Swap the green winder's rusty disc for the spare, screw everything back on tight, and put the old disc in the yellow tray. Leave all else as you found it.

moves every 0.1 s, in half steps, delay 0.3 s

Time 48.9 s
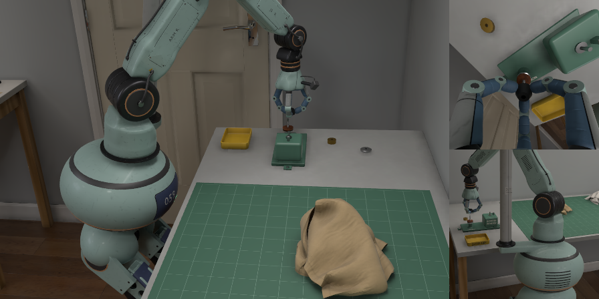C526 R549669652500600500403500475022t500480632i516510632m484509632e491553616

R568534437500522500500t500503498i497498498
R569534436500522500500
R563540440498520499500i496497498m503498498
R550552453500516497500
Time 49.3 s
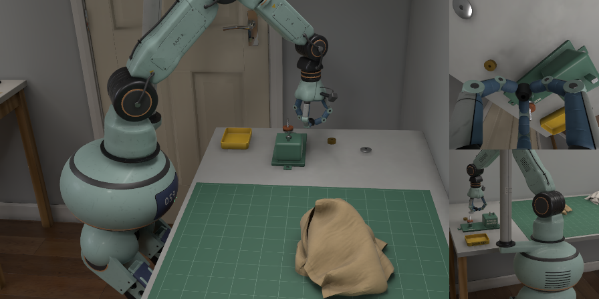C526 R564676638499600500400499492022t500480632i517509632m484509632e501560612

R531560469500512497500
R514562486
R503552497
R499534502
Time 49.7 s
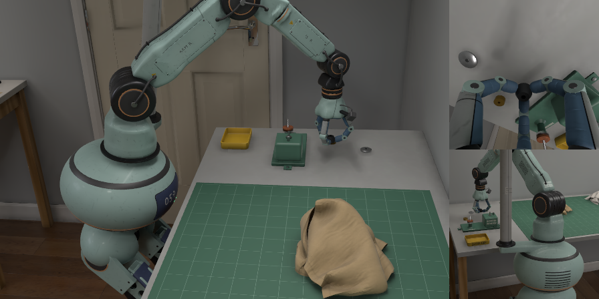C526 R574685628499600500400499504022t500480632i516509632m484509632e508568609

R499516502
R500506500
hold
hold
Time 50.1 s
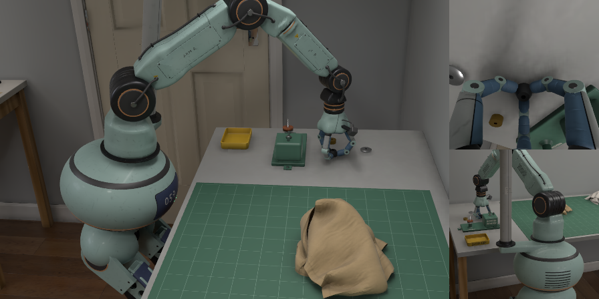C526 R575695627500600500400500505022t500480632i516509632m484509632e513575609

hold
Rt500502499i498498499m501499499
Rt500501500i499500500m501500500
Rt500498500i502501500m498501500
Rt500495500i504502500m496502500
Rt500489500i509505500m490505500
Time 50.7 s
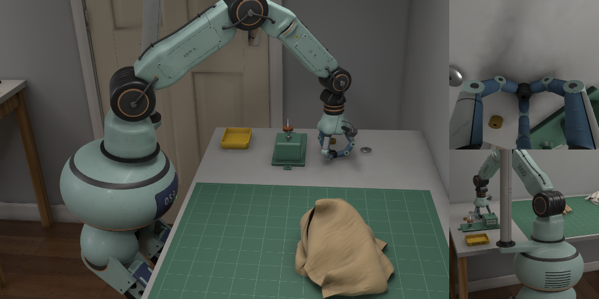C526 R575695627500600500400500505022t500480632i517509632m484509632e513575610

Rm491505500
Rt500495500
hold
R500492500
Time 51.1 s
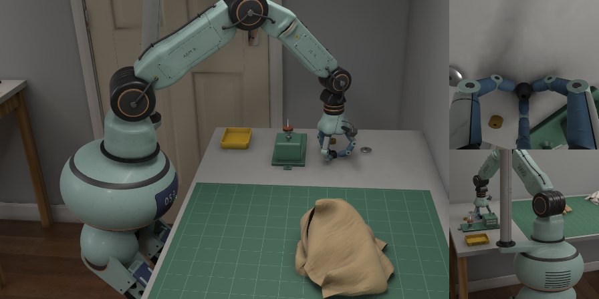C526 R575695627500600500400500505035t500473632i522512633m478512632e513575610

R500478500
R495458506
R484438516
R466436531500498500500
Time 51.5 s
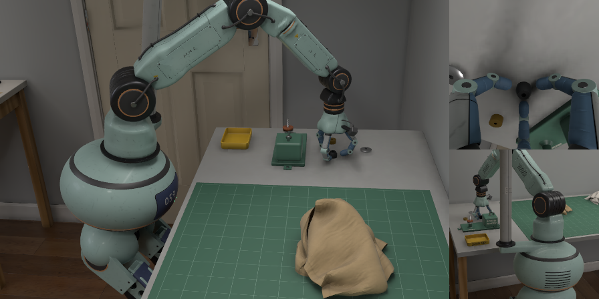C526 R575694627500600500400500505044t500470632i526515633m474515632e513575609

R446446549500496500500
R435456563500496503500
R431460567500496503500
R431462567500496500500
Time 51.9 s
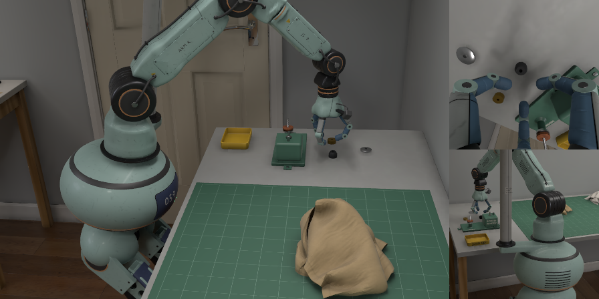C526 R570682632501600500400501504044t500470632i526515633m474515632e507566610

R431464564500496500500
R436476561500496503500
R444496555500496503500
R462526536
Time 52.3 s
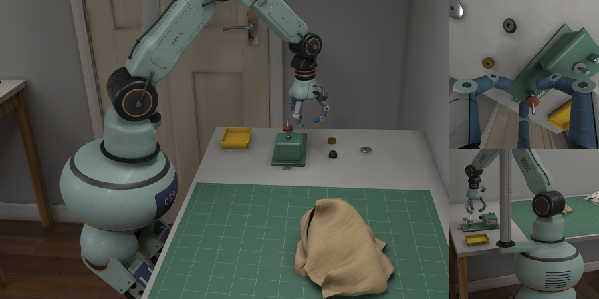C526 R555673646501600500400501501044t500470632i526515633m474515632e496557614

R483552517
R497560503
R501548498
R501528498
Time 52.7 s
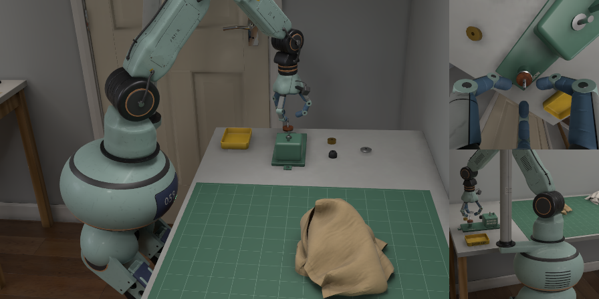C526 R544677656500600499400500499044t500470632i526515633m474515632e493555620

R500512500
hold
hold
hold
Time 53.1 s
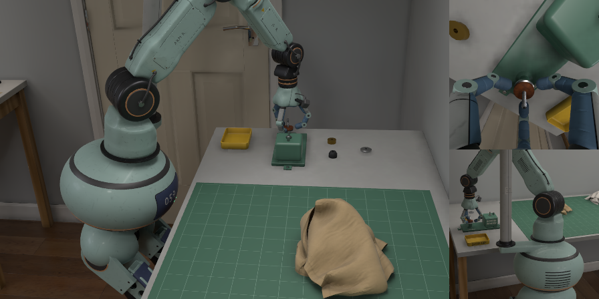C526 R545684656500600500400500499044t500470632i526515633m474515632e496558621

Rt500509501i490494500m510495501
hold
Rt500505500i495498500m505498500
Rt500502499i498499498m502499498
Rt500504497i496498496m504498496
Rt500505497i494496495m506497495
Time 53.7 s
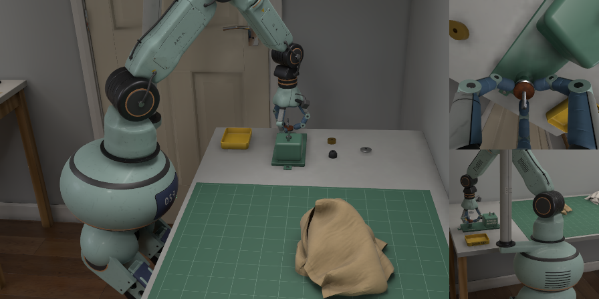C526 R545684656500600500400500499031t500476633i520511633m479512633e496559622

hold
Rt500505498i494496497m506497497
hold
Rm505497498
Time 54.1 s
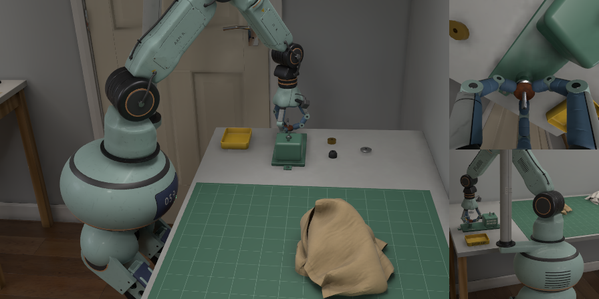C526 R545684656500600500400500499028t500478632i519511632m481511632e496559622

hold
R500492500
R500478500
R500462500
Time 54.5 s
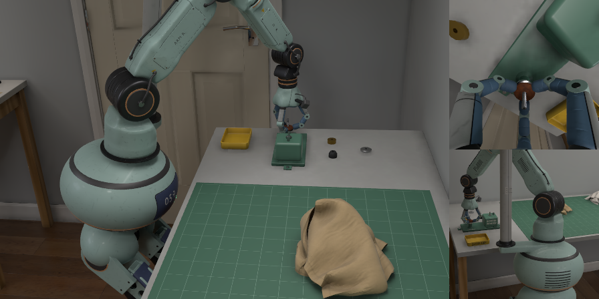C526 R545684656500600500400500499028t500478632i519511632m481511631e496559622

R500452500
R497444497
R494442495500498500500
R479454482500496500500
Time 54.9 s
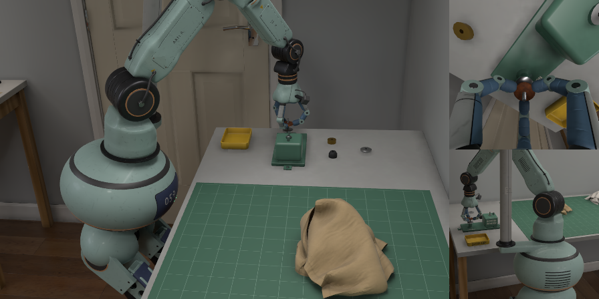C526 R545679656500600500400500499028t500478632i519511632m481511631e494556620

R454476462500492500500
R437496445500488500500
R426512436500486500500
R425520434499486502500
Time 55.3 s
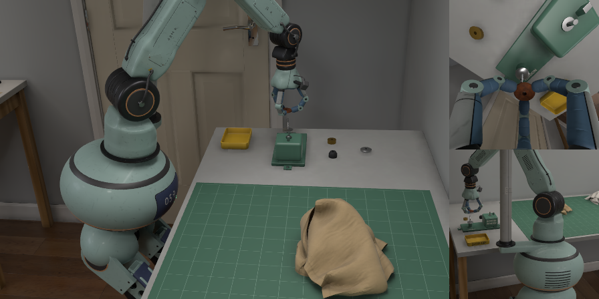C526 R541667653500600500400500496028t500478632i519511632m481511631e485548614

R423522436499486502500
R426526438500486500500
R431536439500486500500
R448552454499490502500
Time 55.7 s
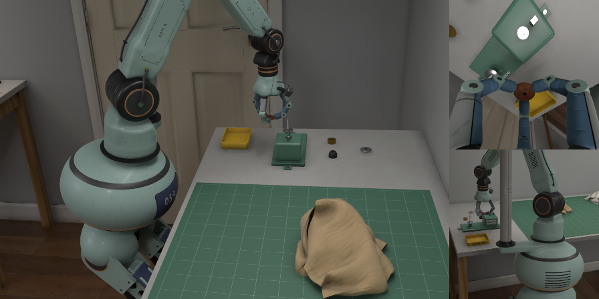C526 R527670641501600500401501487028t500478632i519511632m481511631e478543608

R466570472499494502500
R486576488
R495576496
R498558499
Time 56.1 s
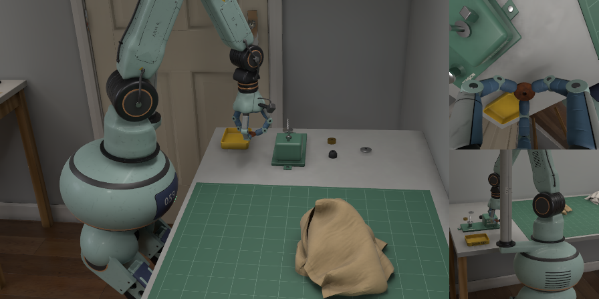C526 R511680628501600500403501477028t500478632i519511632m481511631e477543605

R500534500500500500500
R500518500
hold
hold
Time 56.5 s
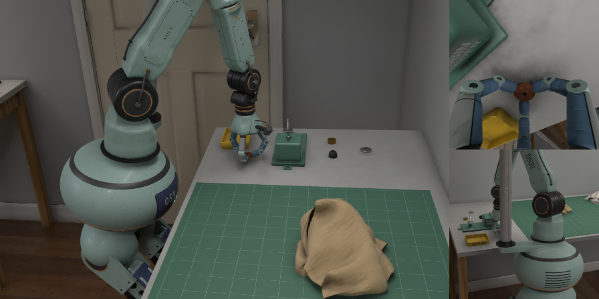C526 R510694627500600500403500477028t500478632i519511632m481511631e489550609

hold
Rt500504498i495498498m504498499
Rt500501499i498499499m501499499
Rt500499500i501500500m499500500
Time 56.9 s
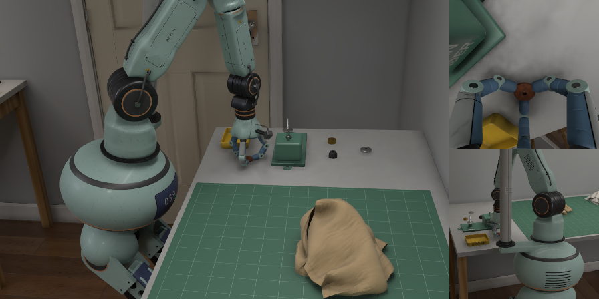C526 R510696627500600500403500477028t500478632i519511632m481511631e490551610

Rt500497500i503501500m497501500
Rt500495501i505502500m496503500
Rt500492501i506504500m494504500
Rt500494500i505503500m496503500
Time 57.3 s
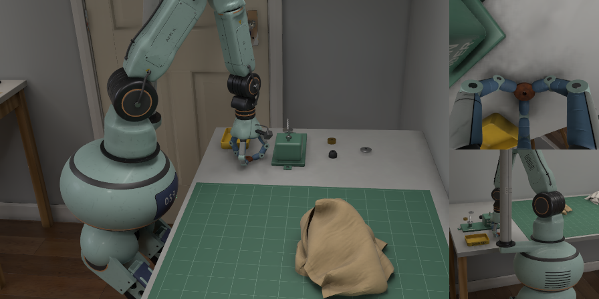C526 R510696627500600500403500477030t500477632i520512632m480512632e490551610

Rt500495500
hold
Rt500499501i498499500m502499500
R500498500t500502500i495497498m505497498
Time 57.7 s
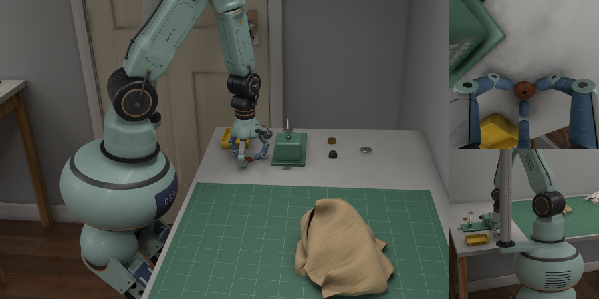C526 R510696627500600500403500477043t500470632i526515632m474515632e490550610

R500486500t500505499i492495497m508495497
R500470500t500505498i494496497m506496497
R504446501t500499500i504502502m496502502
R510426501500502500500
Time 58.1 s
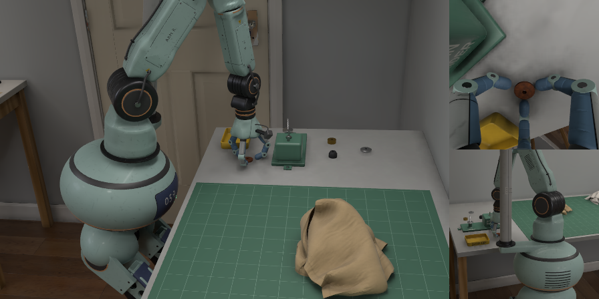C526 R510695627500600500403500477040t500470633i523513631m477514631e489550610

R526420501500506500500t500497501i506504503
R543424502500508500500
R564438504500512500500
R579456506499516502500
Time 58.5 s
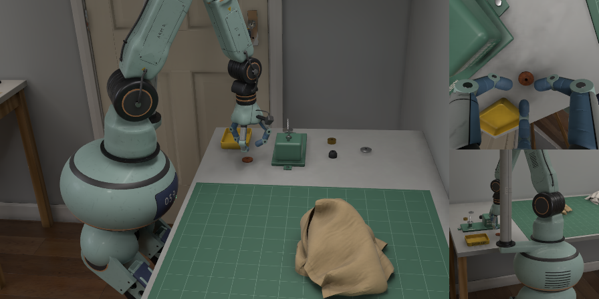C526 R512682627500600500402501478041t500470632i524514632m476514632e480544606

R591476506499518502500
R598492504500520500500
R600498505500520500500
R600500505501520498500
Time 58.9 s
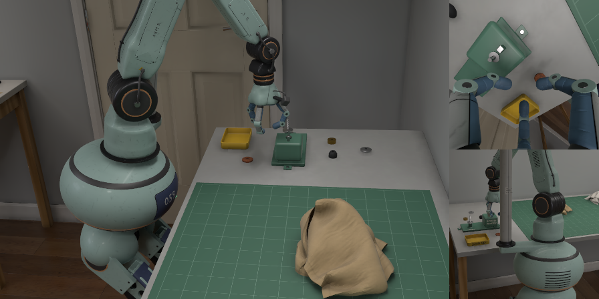C526 R527670628500600500401500488043t500470632i526515632m474515633e475541603

R603500505501520498500
R603502505498520499500
R603502505498520499500
R601500507500520497500
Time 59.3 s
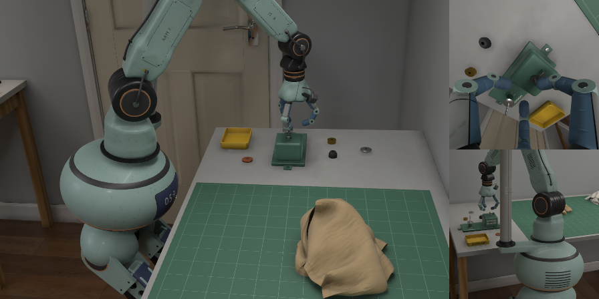C526 R552669629499600501400499505043t500470632i526515632m474515633e490551606

R599500507501520498500
R601502507501520498500
R600510505500520497500
R593520504500518497500
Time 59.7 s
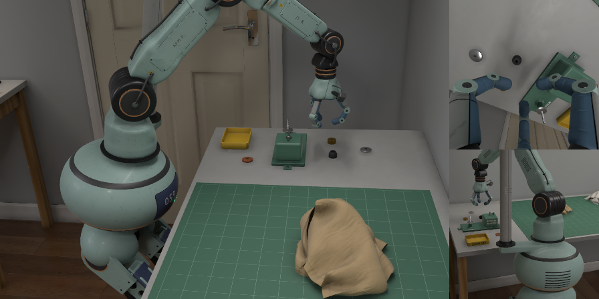C526 R572669631499600500402499519043t500470632i526515632m474515633e500559608

R581536505500516497500
R564552504501512498500
R547566503501510498500
R527568502
